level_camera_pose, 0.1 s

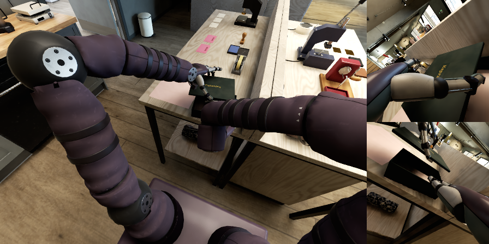R 139 581 354, 7 99 12, 53 -14 84, 31, tips 61 119 82, 27 159 110, 4 171 116, -18 161 111, -41 136 96. L 91 506 601, 21 95 23, -73 31 -60, 114, tips 113 -9 98, 27 -159 110, 3 -130 144, -14 -117 138, -36 -127 106. Camera 1488, 0 80 60, 100 0 0
R535645338507599512553486584031t500500500i500500500m500500500r500500500l500500500 L523627400521595523427531440114t500500500i500500500m500500500r500500500l500500500

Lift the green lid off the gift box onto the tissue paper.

R535645338507599511553487584031t500500501m500499501 L520623404522595523425531441114t499498501m500501500r500502500l500499499
